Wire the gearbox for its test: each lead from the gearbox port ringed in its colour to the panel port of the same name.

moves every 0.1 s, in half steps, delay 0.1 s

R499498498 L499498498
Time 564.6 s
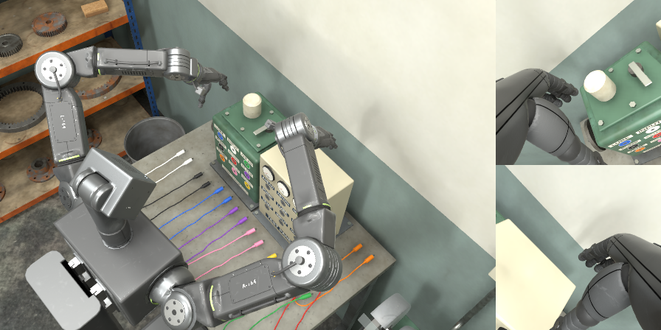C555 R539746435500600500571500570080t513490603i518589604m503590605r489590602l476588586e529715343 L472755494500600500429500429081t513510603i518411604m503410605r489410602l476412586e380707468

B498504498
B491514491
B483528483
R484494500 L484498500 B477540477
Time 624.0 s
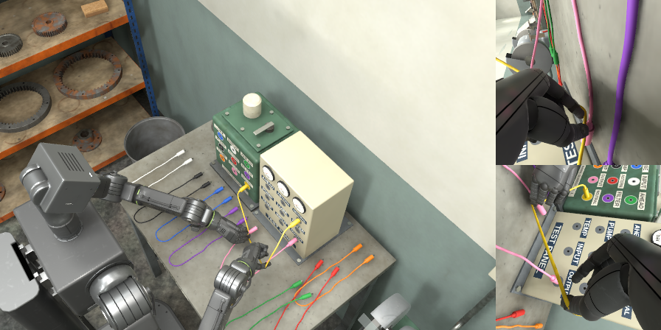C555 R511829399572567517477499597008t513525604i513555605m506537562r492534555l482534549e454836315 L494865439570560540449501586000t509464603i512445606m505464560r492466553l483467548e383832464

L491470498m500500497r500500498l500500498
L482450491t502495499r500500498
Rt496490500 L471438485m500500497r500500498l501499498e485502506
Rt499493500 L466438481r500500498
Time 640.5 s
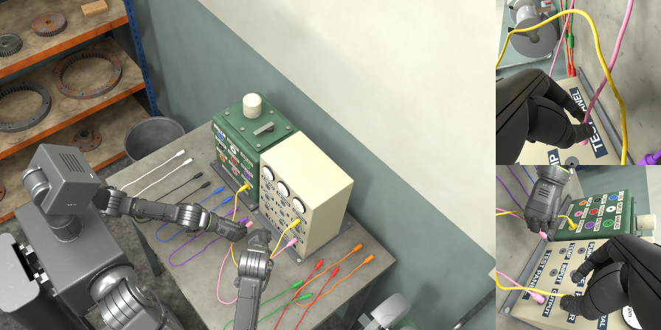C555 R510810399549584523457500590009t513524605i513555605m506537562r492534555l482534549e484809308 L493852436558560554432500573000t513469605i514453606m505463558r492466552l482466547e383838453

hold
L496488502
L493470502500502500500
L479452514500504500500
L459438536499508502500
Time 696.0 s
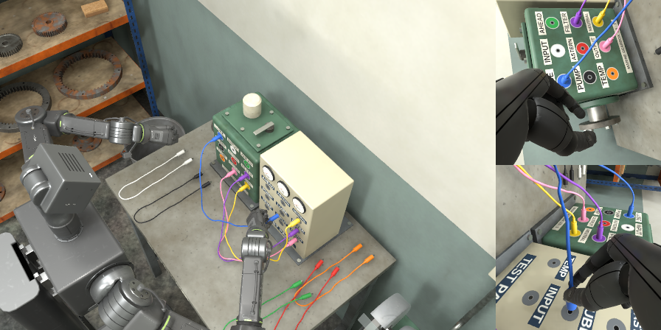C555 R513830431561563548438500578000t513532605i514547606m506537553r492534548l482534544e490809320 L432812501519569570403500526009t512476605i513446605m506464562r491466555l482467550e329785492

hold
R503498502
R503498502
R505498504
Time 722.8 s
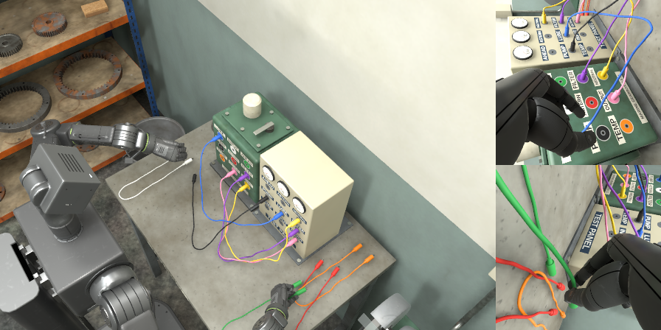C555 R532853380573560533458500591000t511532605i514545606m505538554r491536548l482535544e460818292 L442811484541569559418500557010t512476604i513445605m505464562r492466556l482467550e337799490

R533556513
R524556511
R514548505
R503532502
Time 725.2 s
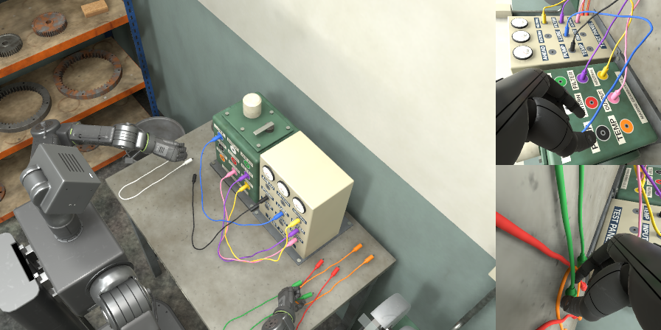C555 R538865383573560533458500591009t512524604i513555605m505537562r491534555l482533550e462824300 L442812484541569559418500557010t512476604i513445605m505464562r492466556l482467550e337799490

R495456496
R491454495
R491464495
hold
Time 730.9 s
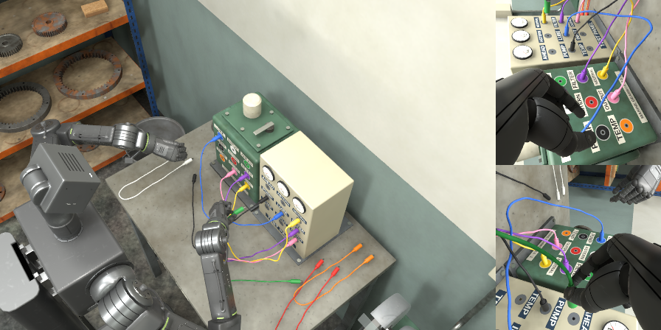C555 R484813430563563545442500581000t514534604i514549605m505538554r492535547l482535543e481823328 L442812484541569559418500557010t512476604i513445605m505464562r492466556l482467550e337799490

R507490589e542460573
R546500564502494501500
R567506534502496501500
R570510514
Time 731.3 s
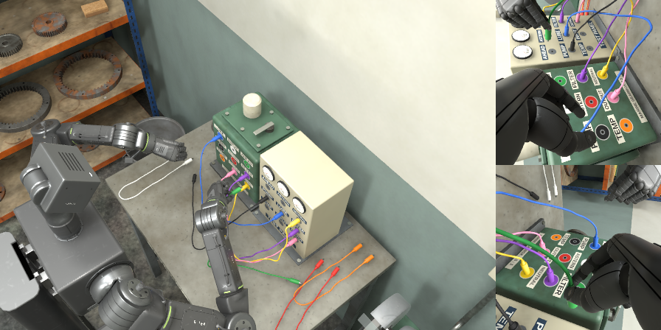C555 R485811445561563548438500579000t514534604i514549605m505538554r492535547l482535543e488817343 L442812485541570559418500557010t512476604i513445605m505464562r492466556l482467550e337799490

R564512502
R560512498
R555512497
R550512498
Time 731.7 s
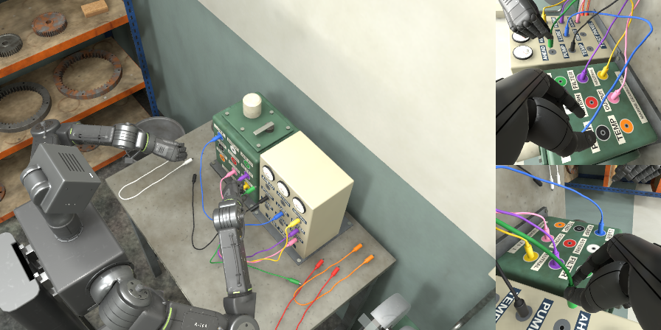C555 R496813446561563548438500578000t514534604i514549605m505538554r492535547l482535543e490815341 L442812484541569559418500557010t512476604i513445605m505464562r492466556l482467550e337799490

R534508496
R518504496
hold
hold
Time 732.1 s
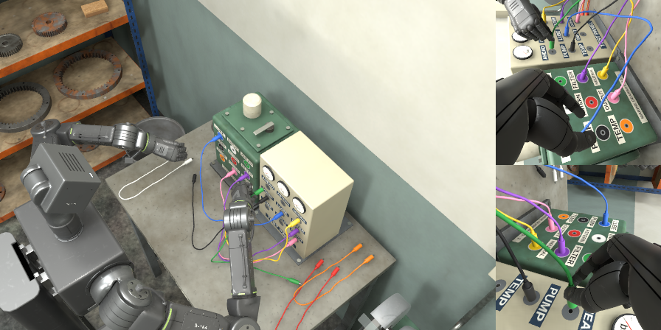C555 R501815445561563548438500578000t514534604i514549605m505538554r492535547l482535543e491813339 L442812484541570559418500557010t512476604i513445605m505464562r492466556l482467550e337799490

hold
R503502500
R506504502
R508504503
R506502502
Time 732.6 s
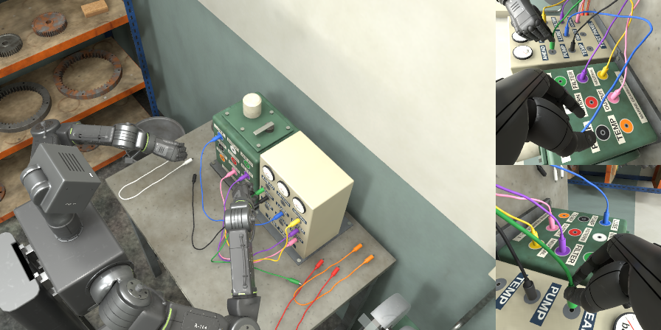C555 R502815446561563548438500578000t514534604i514549605m505538554r492535547l482535543e491813339 L442812484541570559418500557010t512476604i513445605m505464562r492466556l482467550e337799490

R504500501
R504498501
R504498501
R505498504
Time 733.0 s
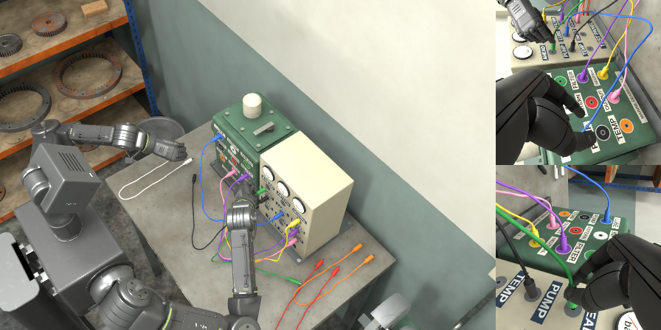C555 R503816447561563548438500578000t514534604i514549605m505538554r492535547l482535543e491813339 L442812484541570559418500557010t512476604i513445605m505464562r492466556l482467550e337799490

R505498504
R506498505501500498500
R508498503504500495500
R510500503507500491500t499506498
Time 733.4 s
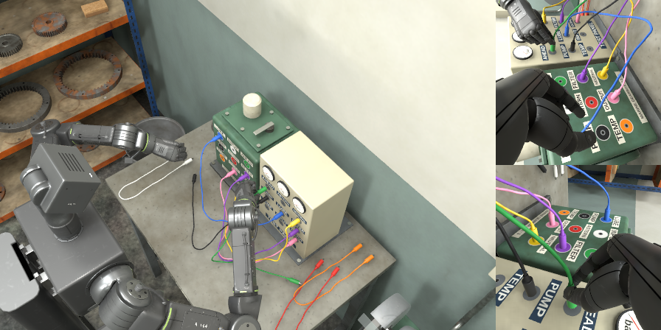C555 R504815447561563549438500578000t514534604i514549605m505538554r492535547l482535543e491813340 L442812484541569559418500557010t512476604i513445605m505464562r492466556l482467550e337799490

R513500503510500487500
R516502505512500484500
R518502506512500484500
R521504509510500487500
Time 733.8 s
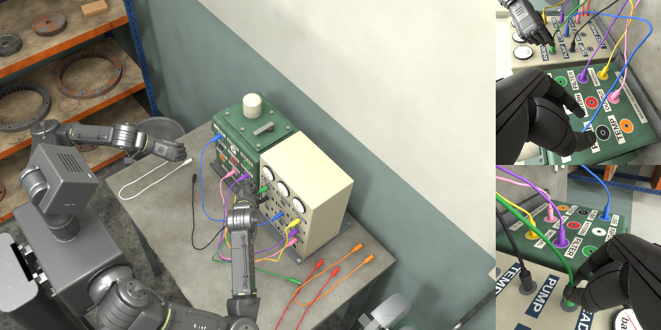C555 R505815448565556552437500578000t515534604i514549604m505538554r492535547l482535543e491814339 L442811484541569559418500557010t512476604i513445605m505464562r492466556l482467550e337799490

R519504508506502492500
R514502505504502495500
Rt497505499i500495499
hold
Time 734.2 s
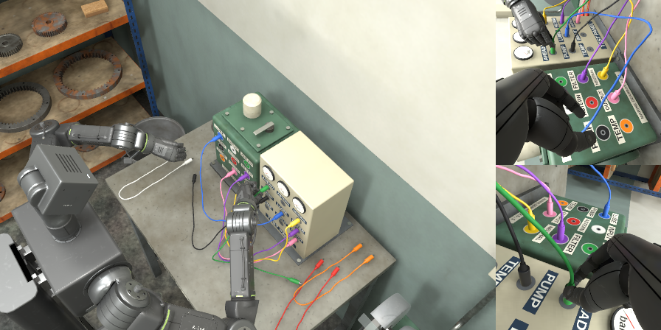C555 R506815448567551554438500578000t515534604i514550604m505538554r492535547l482535543e490815338 L441811484541569559418500557010t512476604i513445605m505464562r492466556l482467550e337799490

hold
Rm500500501r500500501l501499501
R509504505
R503502502
R497502500
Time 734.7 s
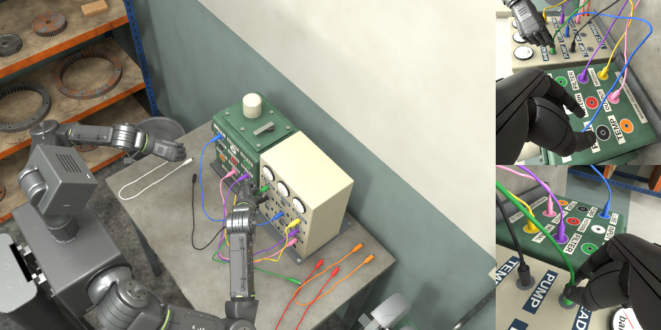C555 R506815448567551554438500578000t515534604i514550605m506538554r492535548l482534544e490815338 L442811484541569559418500557010t512476604i513445605m505464562r492466556l482467550e337799490

R491502498
R490502497t497506497i501494498
hold
hold
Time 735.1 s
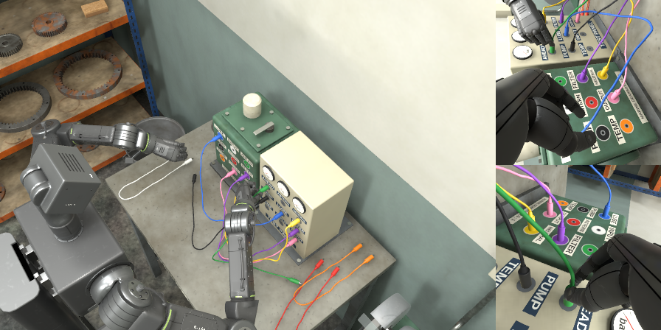C555 R505815448568551553438500579000t512533604i514549605m506538554r492535548l482534544e489816338 L442812484541570559418500557010t512476604i513445605m505464562r492466556l482467550e337799490

R494498498
Rt501508498m500500499r500501499l500501499
hold
Rt502507498
Rt502504498i500498499m500500501r500499501l500500501
Rt501497499i499502500m500499506r500497503l500499503
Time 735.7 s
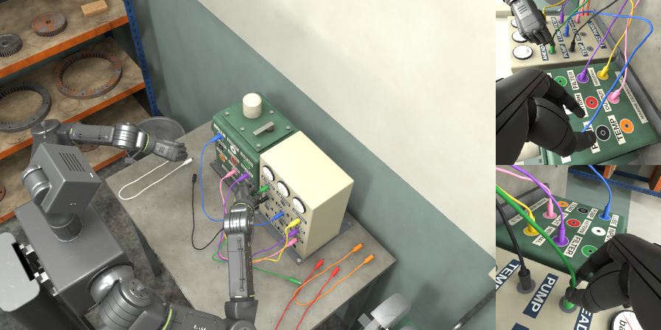C555 R504816448568551553438500579000t512533604i514548604m506538554r492536547l482535543e489816338 L442812484541570559418500557010t512476604i513445605m505464562r492466556l482467550e337799490

Rt501492500i499506501m500497506r500499504l500498504
Rt501492501i499506501m500499506r500499506l501498505
Rm500500504l500499504
Rm500500502r500500504l500499502
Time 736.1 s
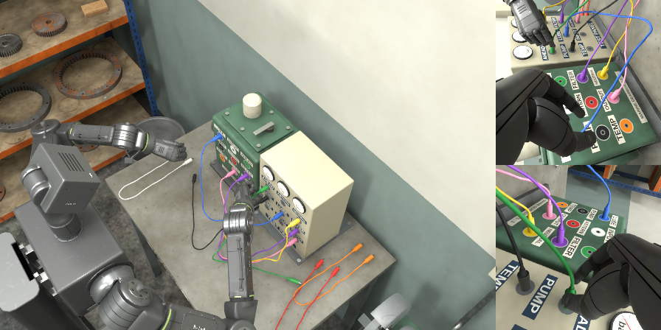C555 R504815448568551553438500578007t513525604i513554605m506536561r492534553l482533548e489816338 L442812484541569559418500557010t512476604i513445605m505464562r492466556l482467550e337799490

Rm500501501l500500501
R500498497
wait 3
R484488485
R468476470
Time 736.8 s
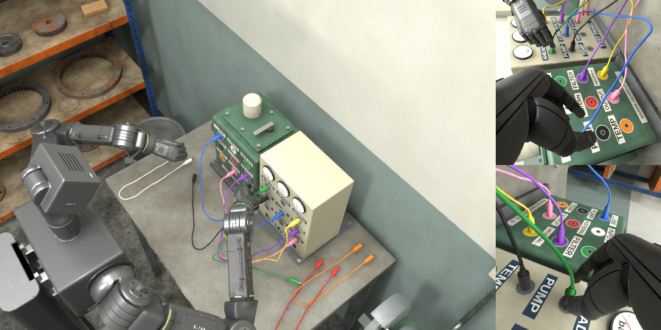C555 R504815448568551553438500578010t513523605i513555605m506537562r492534556l482533550e489816338 L442812484541570559418500557010t512476604i513445605m505464562r492466556l482467550e337799490

R459468442500506500500
R463468420499514502500
R491486401500526503500
R519506391499536504500
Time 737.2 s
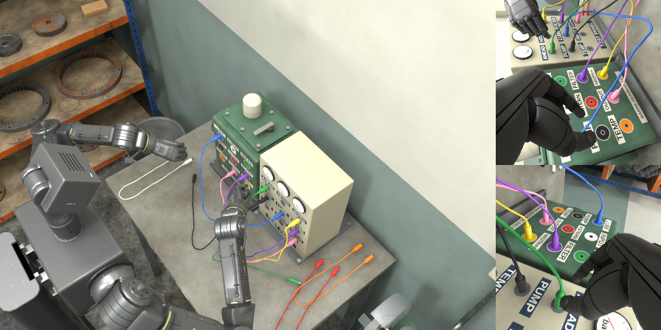C555 R499811441569551551440500580010t513523605i513555605m506537562r492534556l482533550e488816333 L442812484541570559418500557010t512476604i513445605m505464562r492466556l482467550e337799490

R544522385499542504500e467504406
R554530382499544504500
R558532383499546504500
R558532383499548504500
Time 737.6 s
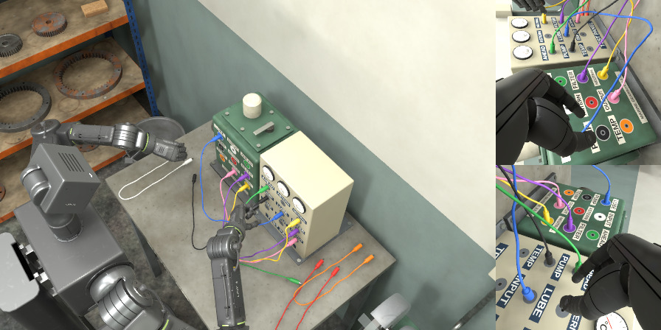C555 R504813423577553536458499591010t513523605i513555605m506537562r492534556l482533550e484816318 L442812484541570559418500557010t512476604i513445605m505464562r492466556l482467550e337799490

R557532385498548506500
R557534385498548506500
R554542395499546504500
R549552408499548504500
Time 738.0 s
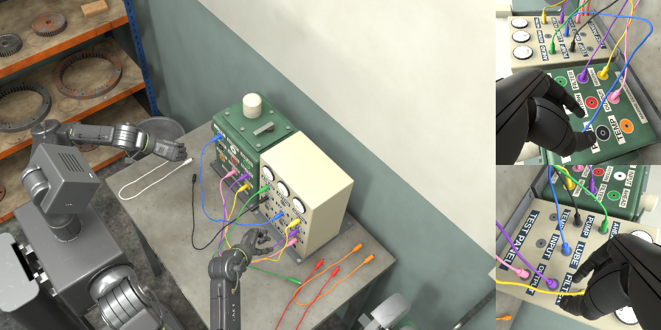C555 R513819403582556515483498598010t513523605i513555605m506537562r492534556l482533550e477813303 L442812484541570559418500557010t512476604i513445605m505464562r492466556l482467550e337799490

R537572430499548504500
R527592450498548506500
R515612471498546506500
R507624488499544504500
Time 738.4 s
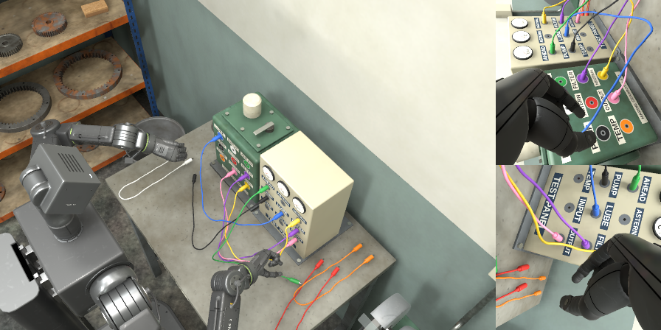C555 R520829390581558494509498600010t513523605i513555605m506537562r492534556l482533550e470816298 L442811484541570559418500557010t512476604i513445605m505464562r492466556l482467550e337799490

R505626496498534503500
R506622499499524502500
R510610503499514502500
R513594513
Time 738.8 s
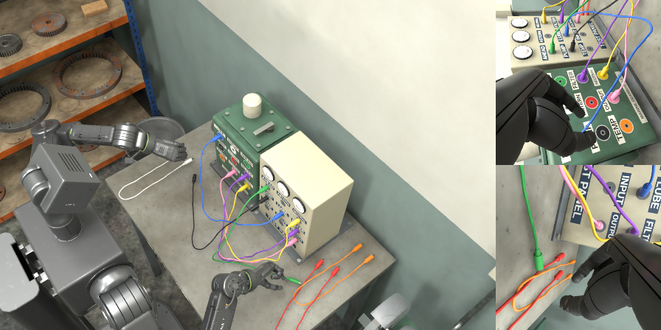C555 R522849388577560477529499596010t513523605i513555605m506537562r492534556l482533550e460829305 L442812484541570559418500557010t512476604i513445605m505464562r492466556l482467550e337799490

R519562530
R520534549
R523512558
R520502556
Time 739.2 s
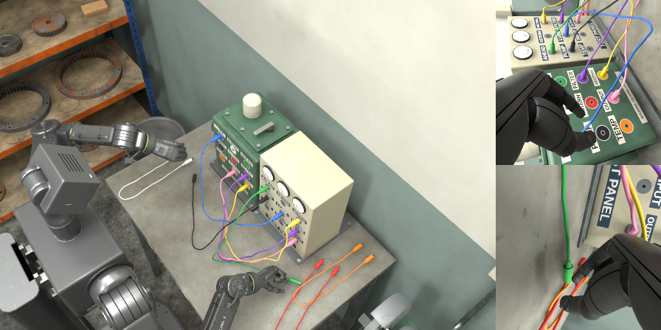C555 R525862392576560475532500595010t513523605i513555605m506537562r492534556l482533550e457833312 L442811484541569559418500557010t512476604i513445605m505464562r492466556l482467550e337799490

R515498539
hold
hold
hold
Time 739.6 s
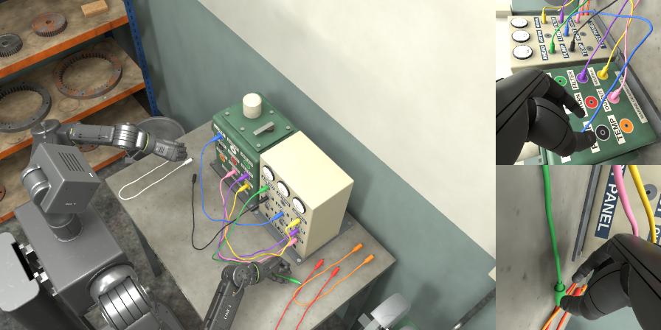C555 R528862400576560475532500595010t513523605i513555605m506537562r492534556l482533550e459835320 L442812484541570559418500557010t512476604i513445605m505464562r492466556l482467550e337799490

R498498499
hold
R500506497
R504520495
R505526494
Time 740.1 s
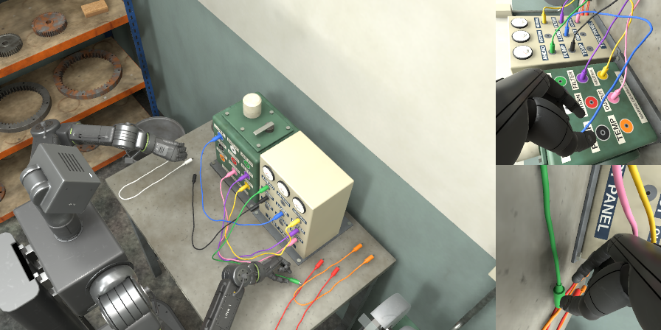C555 R528862400576560475532500595010t513523605i513555605m506537562r492534556l482533550e459836320 L442812484541570559418500557010t512476604i513445605m505464562r492466556l482467550e337799490

R504520495
R502512497
hold
hold
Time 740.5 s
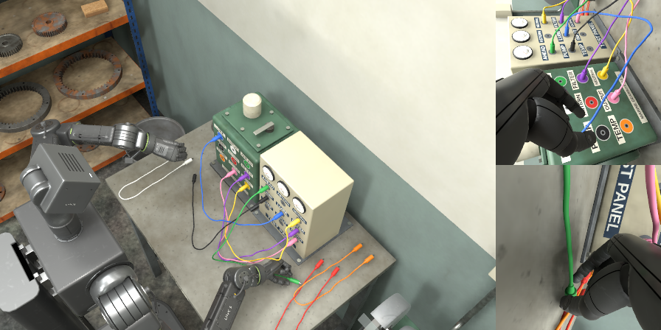C555 R529866399576560475532500595010t513523605i513555605m506537562r492534556l482533550e459836320 L442812484541570559418500557010t512476604i513445605m505464562r492466556l482467550e337799490

hold
Rt500507500i501495500
hold
Rt500507499i500495500
Rt500507499i500495500
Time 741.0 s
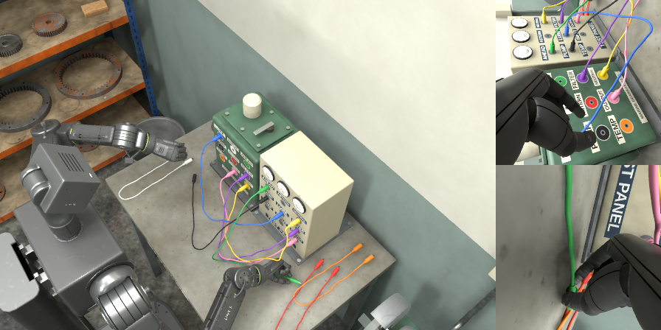C555 R529866399576560475532500595002t513529605i514551605m506537562r492534556l482533550e459836320 L442812484541570559418500557010t512476604i513445605m505464562r492466556l482467550e337799490

Ri500495500
Rt500501500i500498500
Rt500503499i501494498r500500499
Rt501507497i502491496m500500497r500500497l500500498
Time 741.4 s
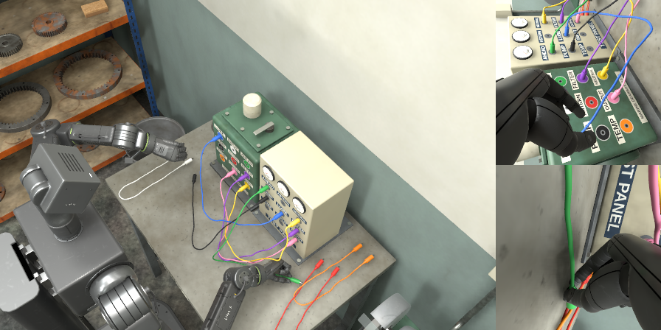C555 R529866399576560475532500595000t513531605i513549606m506537562r492534556l482533550e459836320 L442812484541570559418500557010t512476604i513445605m505464562r492466556l482467550e337799490

Rt501508497l501500498
Rt501510497i501492498
R494492495i501492498m500500497r500500498l501500498
R485480486r500500498
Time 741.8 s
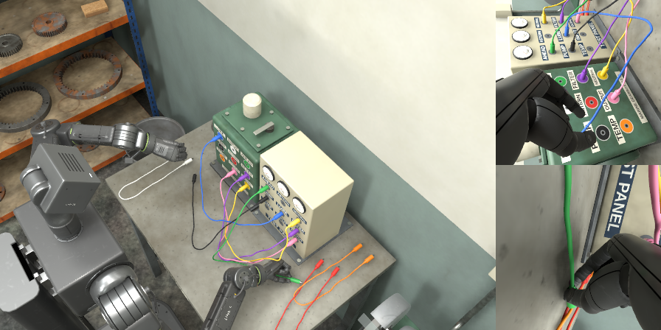C555 R529866399576560475532500595000t513532604i514548606m506537559r492534553l483533548e459836320 L442812484541570559418500557010t512476604i513445605m505464562r492466556l482467550e337799490

R476472469t501508497i502490496m500500497r500500498l500500498
R467476444m500500497r500500498l500500498
R460478428
R456472423498500499500i501491497m500500498r499500498l500501498
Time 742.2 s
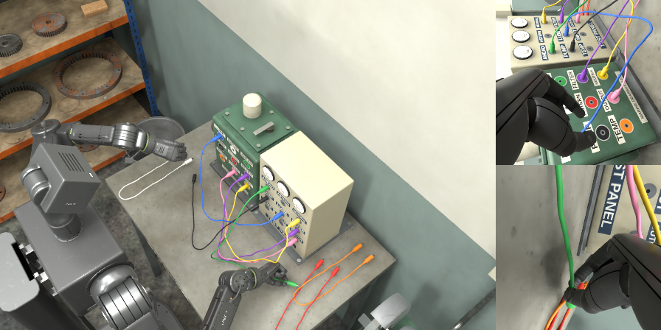C555 R525862394576561475532500595000t513532604i514547605m506537555r492534551l483533545e457835315 L442812484541570559418500557010t512476604i513445605m505464562r492466556l482467550e337799490

R457458438
R464444465
R475446486m500501499r500501499l500501499
R485462496500500500500
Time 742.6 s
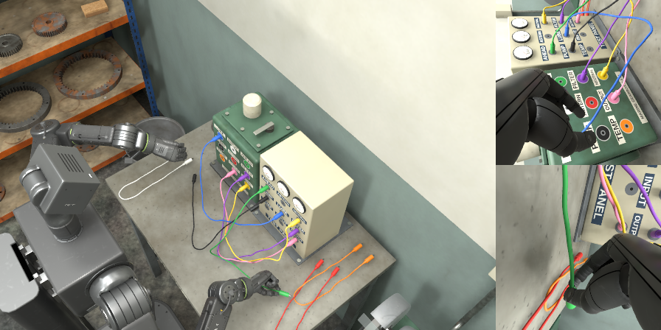C555 R519855385576560475531500595000t513532604i514547606m506537554r491534549l482534544e454830304 L442811484541569559418500557010t512476604i513445605m505464562r492466556l482467550e337799490

hold
hold
R498498499r500501499
hold
R500496500
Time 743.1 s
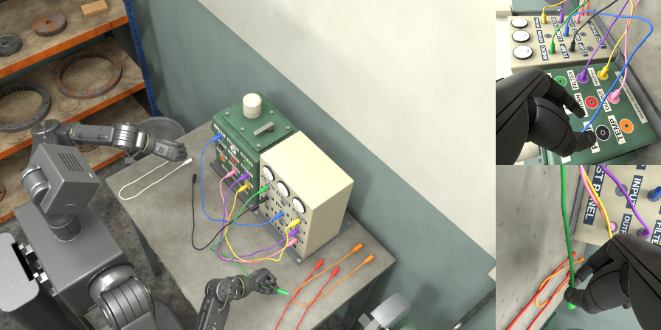C555 R517852385576560475531500595000t513532604i514547606m506538553r492535548l482535543e455829303 L442812484541569559418500557010t512476604i513445605m505464562r492466556l482467550e337799490

R498476499500494500500
R500450497500488500500
R498414496500480500500
R498384496500474500500
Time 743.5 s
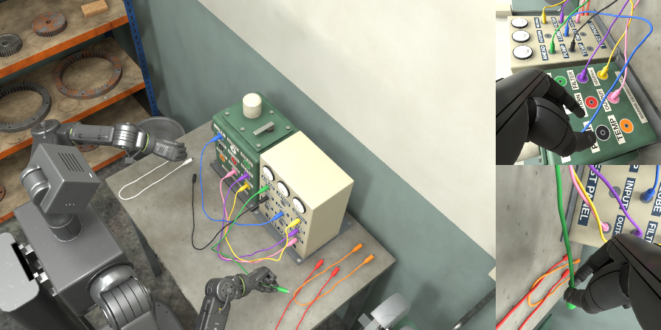C555 R518848385577560478528500596000t513532604i514547606m506538553r492535547l482535543e456828302 L442812484541570559418500557010t512476604i513445605m505464562r492466556l482467550e337799490

R498368499499468502500
R497362508499464502500
R492370529499460502500
R484384556502458501500
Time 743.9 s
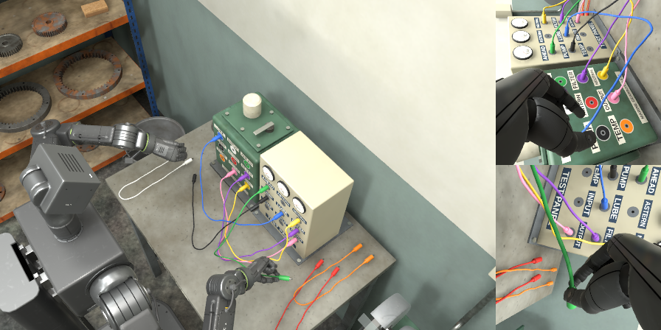C555 R518827386579561492510501599000t513532604i514547606m506538553r492535547l482535543e467816296 L442812484541569559418500557010t512476604i513445605m505464562r492466556l482467550e337799490

R466412583502458501500
R447438603502460501500
R427460613499462502500
R415470616499464502500
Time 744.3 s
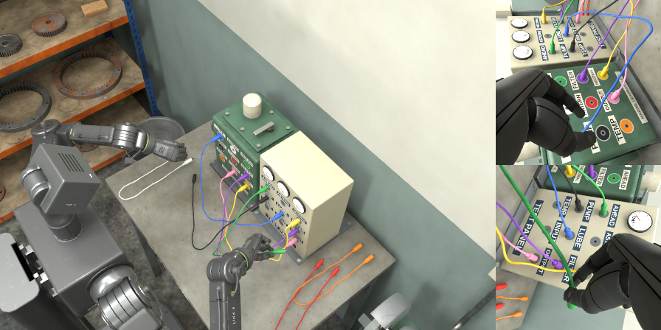C555 R512813400579561509488500599000t513532604i514547606m506538553r492535547l482535543e479810302 L442812484541569559418500557010t512476604i513445605m505464562r492466556l482467550e337799490

R407476613502464501500e542518612
R405478609502464501500e550490605
R410480610502464501500e555472601
R414482613500464503500e545474611
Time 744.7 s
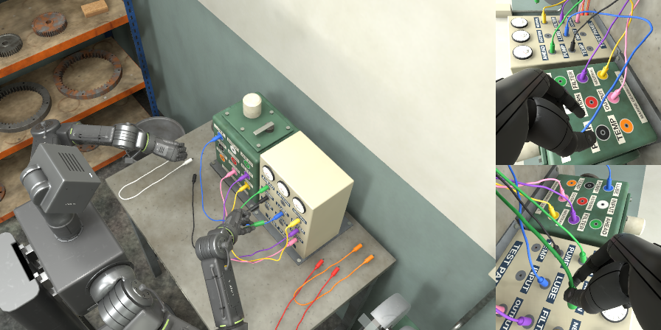C555 R498809419575562524469501595000t513532604i514547606m506538553r492535547l482535543e487814320 L442812484541569559418500557010t512476604i513445605m505464562r492466556l482467550e337799490

R419484617500464503500e537472615
R422484619500464503500e525478618
R424486621502464501500
R431490618502466501500
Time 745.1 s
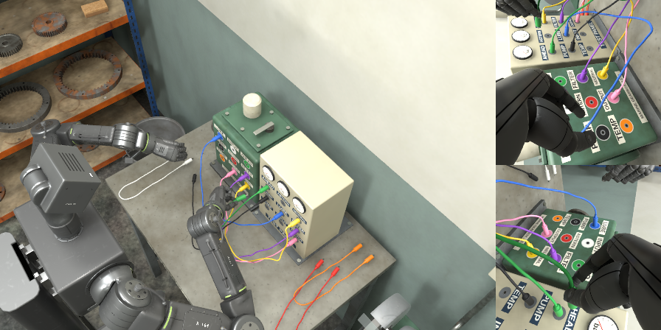C555 R485807438568563538451501587000t513532604i514547606m506538553r492535547l482535543e493810338 L442812484541569559418500557010t512476604i513445605m505464562r492466556l482467550e337799490

R458506612502472501500
R488524603502480501500
R511536590
R518538578
